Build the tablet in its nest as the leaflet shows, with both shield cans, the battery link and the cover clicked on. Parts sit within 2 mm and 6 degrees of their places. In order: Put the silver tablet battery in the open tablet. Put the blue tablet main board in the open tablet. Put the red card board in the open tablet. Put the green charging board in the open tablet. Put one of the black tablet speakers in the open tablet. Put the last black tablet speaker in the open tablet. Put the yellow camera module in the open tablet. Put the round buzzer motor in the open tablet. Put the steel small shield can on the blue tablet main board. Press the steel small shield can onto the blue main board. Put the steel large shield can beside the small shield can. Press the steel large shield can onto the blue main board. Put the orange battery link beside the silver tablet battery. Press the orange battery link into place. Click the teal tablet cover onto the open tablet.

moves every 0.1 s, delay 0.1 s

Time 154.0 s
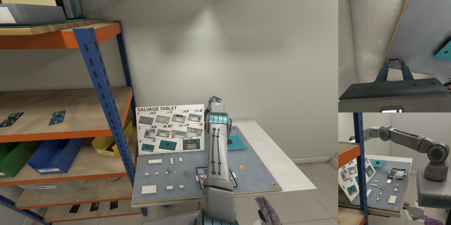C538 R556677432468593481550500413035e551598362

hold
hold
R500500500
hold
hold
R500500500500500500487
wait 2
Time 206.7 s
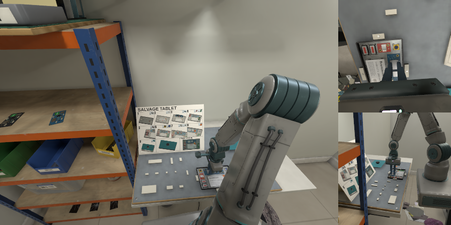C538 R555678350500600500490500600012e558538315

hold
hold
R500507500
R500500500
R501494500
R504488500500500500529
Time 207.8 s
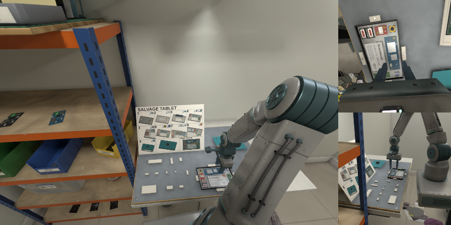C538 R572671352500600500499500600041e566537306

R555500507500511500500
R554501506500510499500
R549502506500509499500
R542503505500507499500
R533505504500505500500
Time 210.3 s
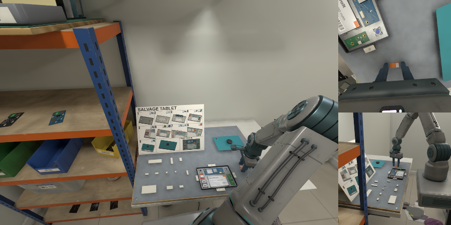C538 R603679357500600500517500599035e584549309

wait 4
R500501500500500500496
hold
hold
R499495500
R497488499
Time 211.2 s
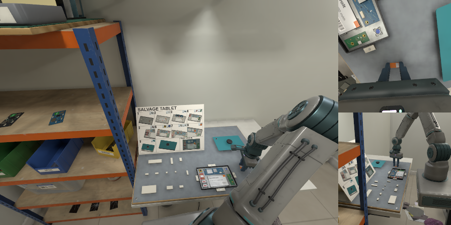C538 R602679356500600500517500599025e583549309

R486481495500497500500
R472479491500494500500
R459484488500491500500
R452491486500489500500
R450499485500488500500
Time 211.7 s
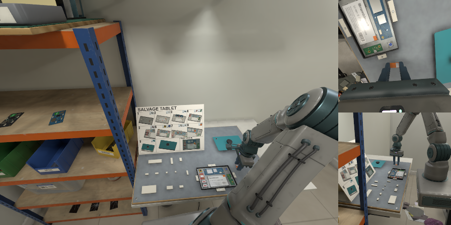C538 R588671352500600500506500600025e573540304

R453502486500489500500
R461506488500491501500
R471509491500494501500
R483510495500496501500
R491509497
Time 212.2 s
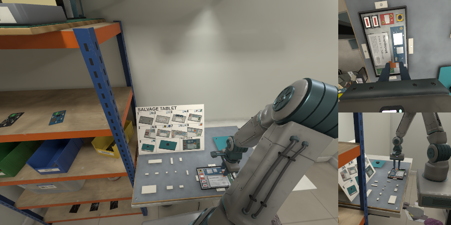C538 R571674346500600500492500600025e566537306

R497505499
hold
hold
R500500500
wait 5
R500502500
R500505500500499499500
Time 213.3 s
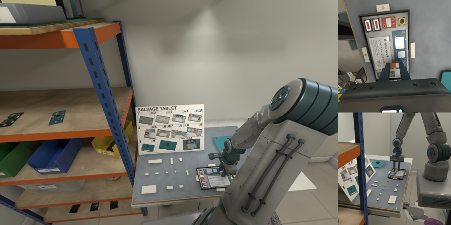C538 R570676346500600500492500600025e566538307

R500506500
R499504500
hold
R500501500
hold
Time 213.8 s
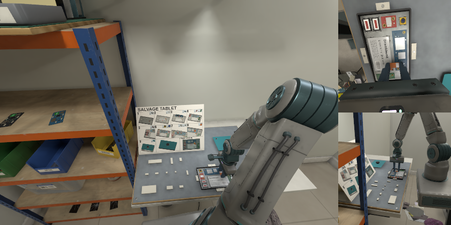C538 R570677346501600500491500600025e566538309

hold
R500501500500500500510
R500501500500500500504
R500499500
R500496500
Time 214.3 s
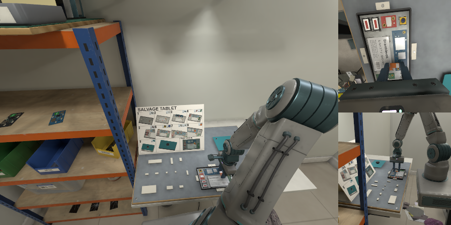C538 R570677346500600500491500600029e566538309

R500495500
hold
hold
hold
R500500503
R500500506500500500471
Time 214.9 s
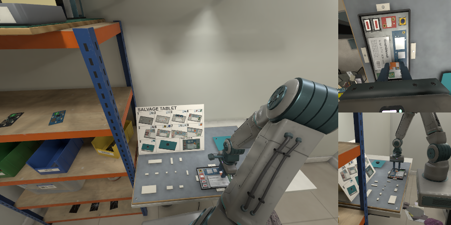C538 R570676346500600500491500600029e566538308

R500500506
hold
hold
hold
R500501500
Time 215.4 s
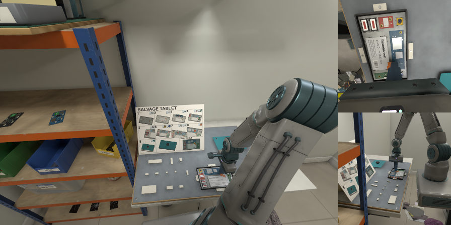C538 R570676348500600500491500600000e566538309

R500503500
R500505500
R500506500
R500508500
R500511500
R500513500
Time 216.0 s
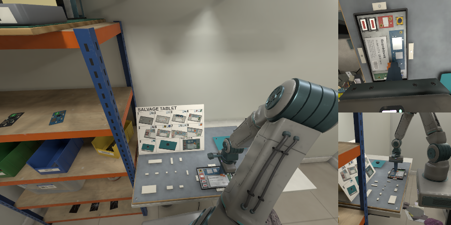C538 R570677348501600500491500600000e566539310

R500515500
R500515500499500501500
hold
hold
R500508500
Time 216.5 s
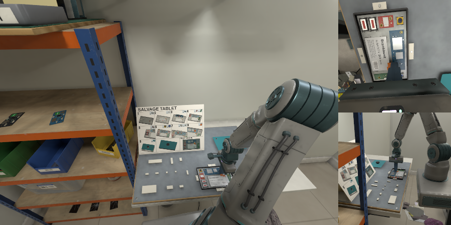C538 R570677348500600500491500600000e567539311

R500501500
R500494501
R501486503500501500540
R507478513500506500540
R515475526500513500540
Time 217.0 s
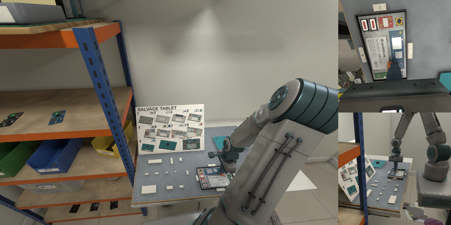C538 R570674349500600500492500600028e566537306

R523482539500520500515
R527491546500526500500
R528498549500530500500
R529499549500532500500
R528500549501533500500
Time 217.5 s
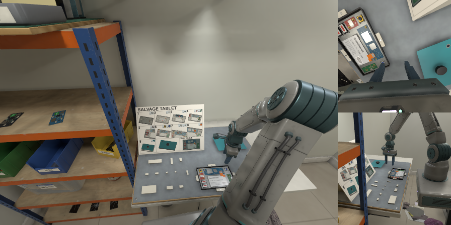C538 R581667369500600499532501595055e569543315

R529500549501533499500
R528501548500530499500
R526502545500526500500
R522504538501520500500
R518506530501514500500
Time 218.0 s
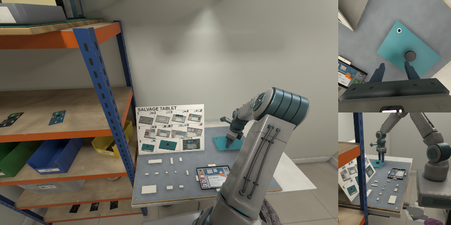C538 R595668393499600499575501566055e573555329

R511507519500508499500
R506508511500505499500
R502505504
hold
hold
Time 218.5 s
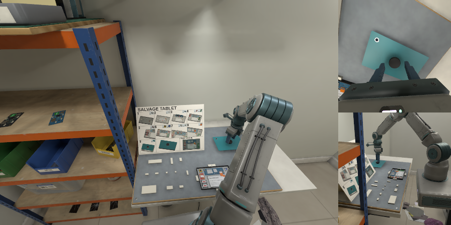C538 R599671400500600500582500557055e573561334

hold
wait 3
R500506500500500500494
R500512500
R500515500
R499512501501499501500
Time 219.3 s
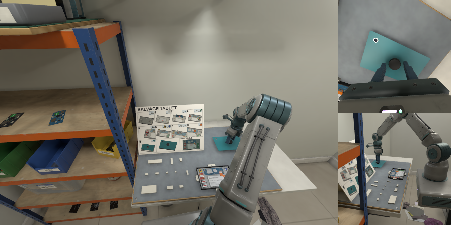C538 R599674400500600500582500557049e574562335

R499508500
R500505500500500500500
hold
hold
hold
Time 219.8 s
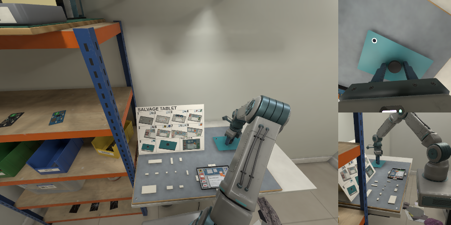C538 R599677400500600500582500558049e575564336

R500501500500500500479
hold
hold
hold
hold
R500501500500500500493
R500501500500500500504
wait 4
R499494499
R497488495
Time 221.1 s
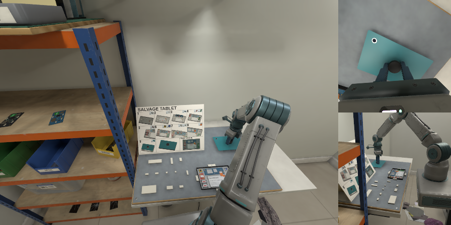C538 R599676400500600500582500558034e575563335

R488484482
R479487467
R472492457
R469496453
R468499451
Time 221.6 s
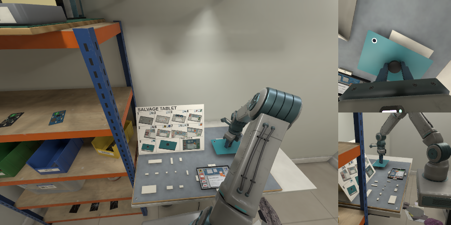C538 R589671384500600500582500558034e568550325

R468499451
R469500451
R469500452
R469501453
R470501456
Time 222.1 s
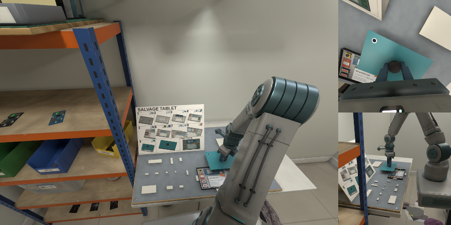C538 R573671360500600500582500558034e559538314

R475503462
R480505470
R487507481
R493507489
R497505496
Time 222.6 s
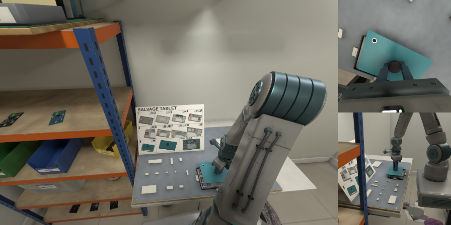C538 R565673346500600500582500558034e555535310

hold
R500500500
hold
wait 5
R496501496
R493502491
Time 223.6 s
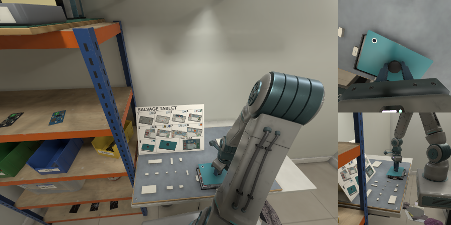C538 R564674346500600500582500558034e555535311

R491502489
R493501491
R495501495
hold
R499501500
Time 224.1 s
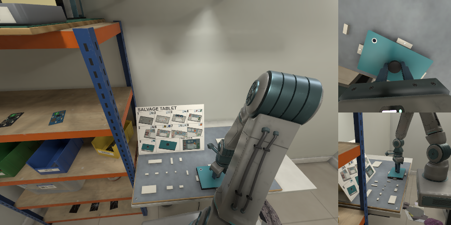C538 R561675342500600500582500558034e553534310

R500502500
R500503500
R500503500
hold
R500501500
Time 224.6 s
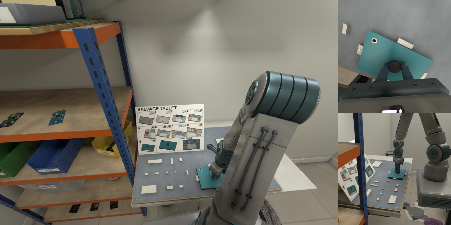C538 R561676342500600500582500558034e554535311

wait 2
R500503500
R500505500
R500508500
R500510500
R500513500
R500515501
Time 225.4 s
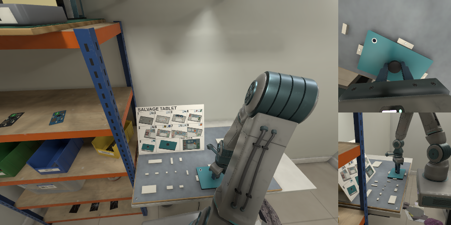C538 R561676343500600500582500558034e554535312

hold
hold
R500510500
R500505500
R500503500
R500501500500500500520
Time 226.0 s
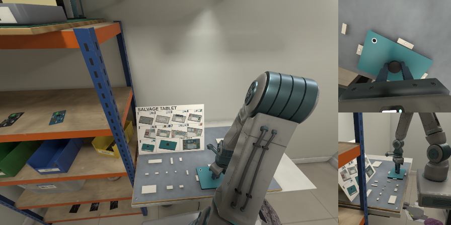C538 R561676342500600500582500558034e554535312

R500500501
hold
hold
R500499500501500500516
R500494500
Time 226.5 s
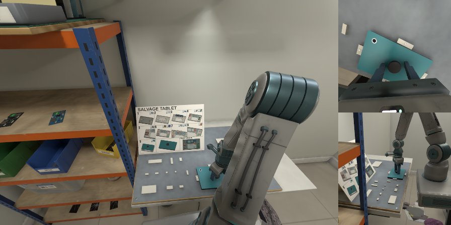C538 R561676342500600500582500558068e554535311

R500487499500500500500
R500474500
R501463500
R500456500
R500457499
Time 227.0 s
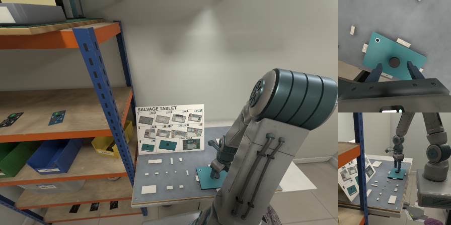C538 R561664342500600500581500558070e548529298

R500464500
R500472500
R500481501
R500488500
hold
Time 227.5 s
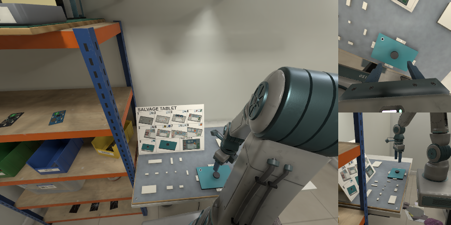C538 R561649342500600500581500558070e540525287

hold
hold
hold
hold
hold
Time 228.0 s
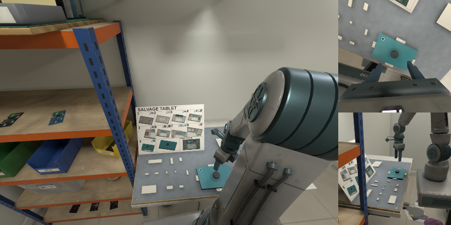C538 R561649342500600500581500558070e540525287

hold
hold
hold
hold
hold
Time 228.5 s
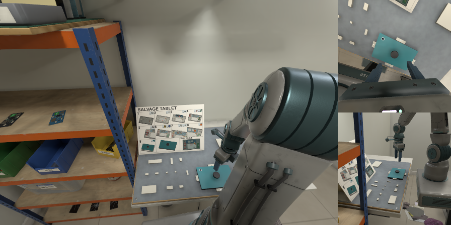C538 R561649342500600500581500558070e540525287

done
